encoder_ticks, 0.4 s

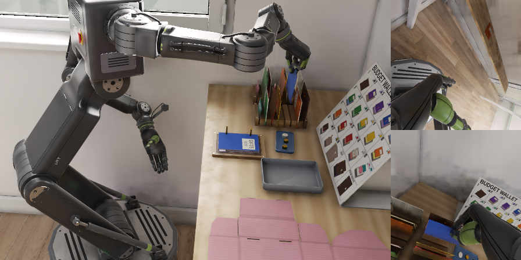R joints 87 41 -85 92 -127 82 -89, 603 -213 980, 7 16 -98, 82 -57 -3, 0, tips 15 41 124, 16 53 126, 6 44 66, -10 41 59, -21 40 54. L joints -19 8 -19 81 67 -59 32, 176 -23 607, -40 -91 -8, -52 16 84, 96, tips 15 12 123, 21 -106 124, 4 -106 125, -13 -107 122, -28 -104 102. Torso joints 411. Base. Camera -338 -1427 1616, 37 78 -51, 91 -41 3
3041,2512,1078,3092,606,2978,1030,0,15,41,124,16,53,126,6,44,66,-10,41,59,-21,40,54,1835,2144,1832,2966,2813,1381,2418,96,15,12,123,21,-106,124,4,-106,125,-13,-107,122,-28,-104,102,411,0,0,2048

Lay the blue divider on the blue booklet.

3079,2546,1121,3109,729,3116,1098,0,16,53,120,18,40,121,6,45,63,-10,42,56,-21,41,51,1834,2144,1832,2966,2813,1381,2418,96,15,12,123,21,-106,124,4,-106,125,-13,-107,122,-28,-104,102,411,0,0,2048
